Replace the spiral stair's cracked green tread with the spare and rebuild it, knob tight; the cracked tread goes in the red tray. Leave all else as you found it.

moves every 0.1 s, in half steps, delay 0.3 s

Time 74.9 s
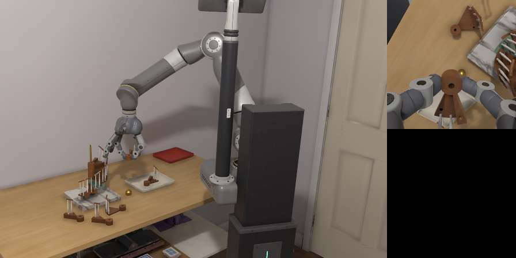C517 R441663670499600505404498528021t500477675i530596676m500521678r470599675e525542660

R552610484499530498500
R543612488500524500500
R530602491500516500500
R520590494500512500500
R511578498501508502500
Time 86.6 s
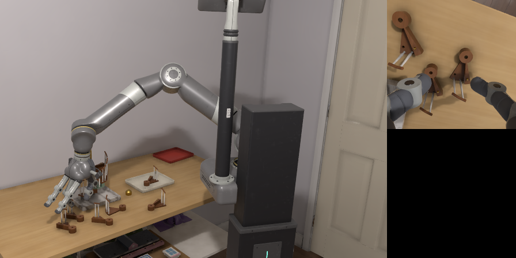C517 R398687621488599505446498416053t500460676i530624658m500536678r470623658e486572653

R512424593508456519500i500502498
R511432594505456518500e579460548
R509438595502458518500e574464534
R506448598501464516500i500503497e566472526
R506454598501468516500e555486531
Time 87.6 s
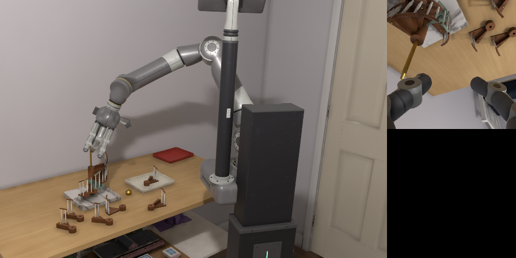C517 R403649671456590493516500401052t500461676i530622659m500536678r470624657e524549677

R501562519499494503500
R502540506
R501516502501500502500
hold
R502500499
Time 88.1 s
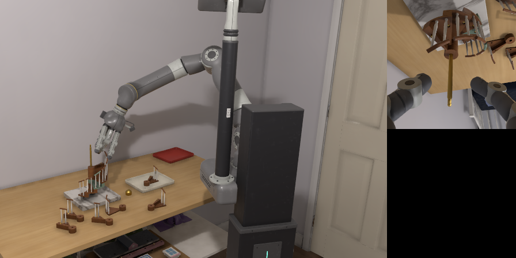C517 R403661690452587485530499405052t500461676i530622659m500536678r470624657e526561695

Ri500502498m500499500
R494506499t500505500m500495500
R488516496500498500500
R476532492i500503497m500495500
R466546489t500505500m500495500
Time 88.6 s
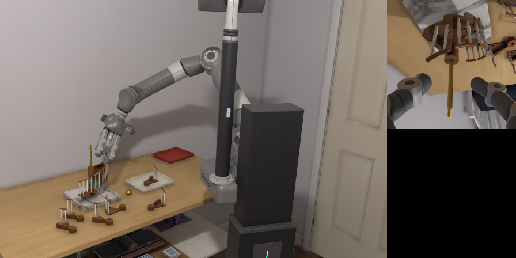C517 R403663690452586485530500405052t500461676i530622659m500536678r470624657e526561696

R466554489502498499500m500495500
R474560491t500505500m500495500
R488552496500500500500t500504500m500495500
R497538499t500504500m500495500
R500520500t500504500m500495500
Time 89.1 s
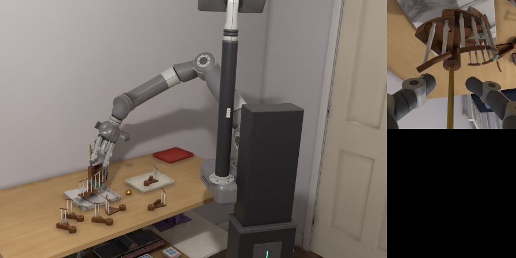C517 R397673688453587484532500405038t500467676i530621660m500529678r470624657e517568697

Rt500504500m500500499
Rt500504500m500501500
Rt500499500m500498499
Rt500508498i500502498m500483495r500496503
R502500499t500516494i500498501m500470488r500493506
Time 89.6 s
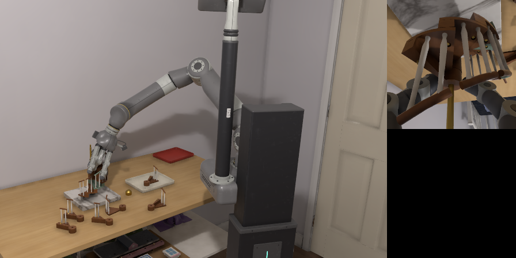C517 R395682687453587484532500405028t500473676i530621661m500524678r470624657e513573698

Rt500523491i500494504m500464484r500493506
Ri500493505m500467484r500492506
R501498502501498497500t500523490i500496503m500467484r500492506
R499496503499496491500i500499501r500492506
R499488503497496492500t500523491i500501499r500492505
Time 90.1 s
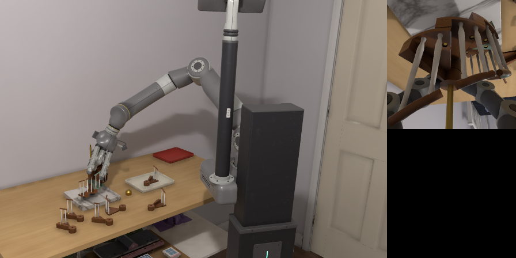C517 R395682687453587484532500405023t500474675i530615665m500521677r470619662e513573698

R501476502i500501499m500466484r500492505
R503458501r500492505
R501440502i500502499r500492504
R501420502
R501402502
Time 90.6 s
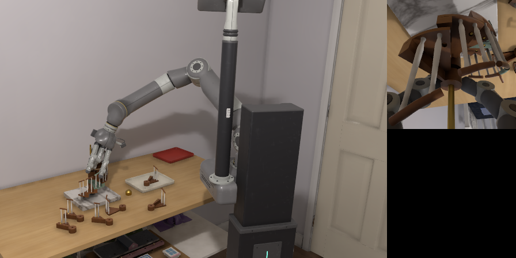C517 R395680687457588482534497406023t500475675i530606672m500521677r470607670e513574698

R503398501r500496502
R501408502
R501428502
R501448502
R502470499
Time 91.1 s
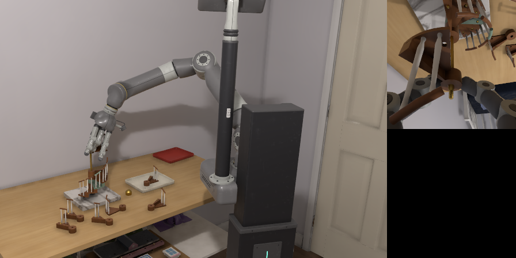C517 R395658687456588482534498406023t500475675i530606671m500521677r470598675e518565694

R499488498
hold
hold
Ri500505496r500499500
hold
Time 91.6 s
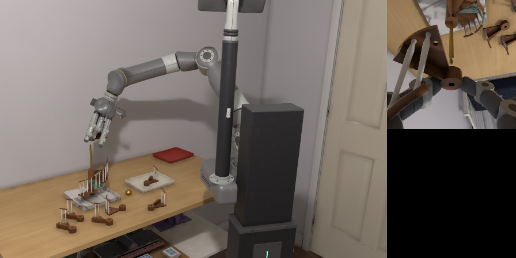C517 R395646687457588482534498406021t500476675i530607671m500520677r470595676e520561691

Ri500505496
hold
Ri500506496
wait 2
Ri500505496
hold
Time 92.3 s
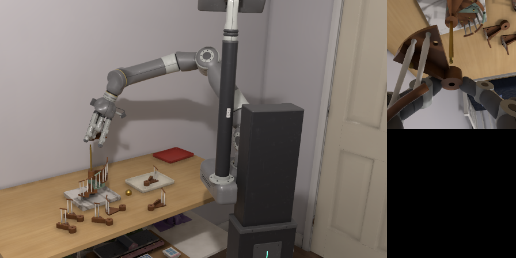C517 R395646687457588482534498406020t500476675i530607671m500520677r470594676e520561691

hold
R499492488
R495484472502502499500
R482488445502504499500
R469500419500508500500
R457514401500512500500
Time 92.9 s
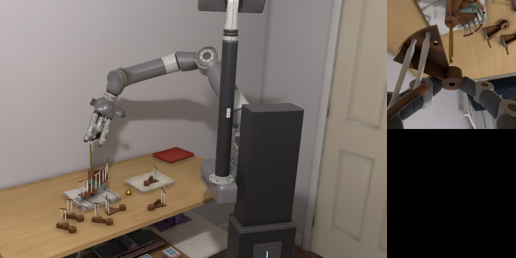C517 R395645686457588482534497406020t500476675i530608670m500519677r470594676e520561691

R450522391500516500500
R448532388500520500500
R449540389500526500500
R452544393502530499500
R452548397502532499500
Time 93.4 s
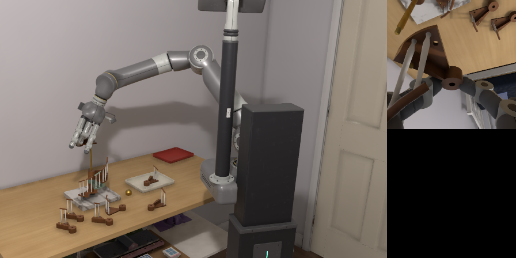C517 R385646664456589486525497403019t500476675i530608670m500519677r470594676e511559679

R453556402500534500500
R455562405500536500500
R457570408500536500500
R457580411500536500500
R459590419501532502500
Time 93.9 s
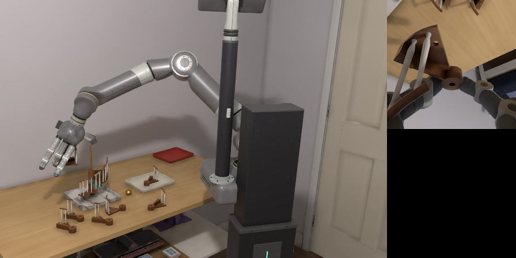C517 R372660635455589499497497400019t500477675i530608670m500519677r470594676e493563656

R463598428501528502500
R471604440500524500500
R476608451500520500500
R482606466501514502500
R488596479501510502500
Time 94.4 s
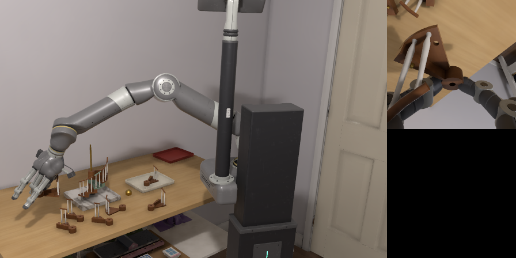C517 R360682612458590512466497406018t500477675i530608670m500518677r470594676e477582631

R495580489501506502500
R498566497499504503500
R499550498
R499534503500502500500
R499516503
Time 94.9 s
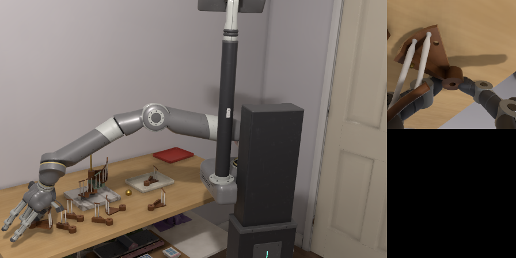C517 R356709603460590518454497411018t500477675i530608670m500518677r470594676e469606619

hold
hold
Rt500517493i500505497m500473487
Rt500507498i500502499m500488496
Rt500499500i500499500m500501500
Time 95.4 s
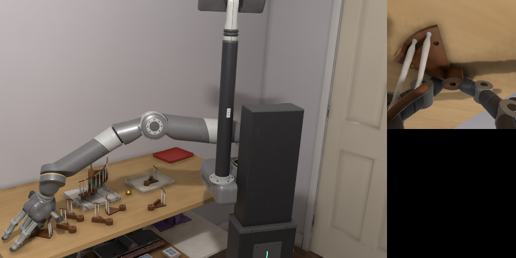C517 R356716603460590518453497412018t500477674i530608670m500518677r470594676e468612618

Rt500498500i500498502m500501500
Rt500496500m500502499
R501500502t500495500m500502499
R501484502t500487501i500508494m500512500r500513494
R504464499t500482501i500512491m500517500r500520489
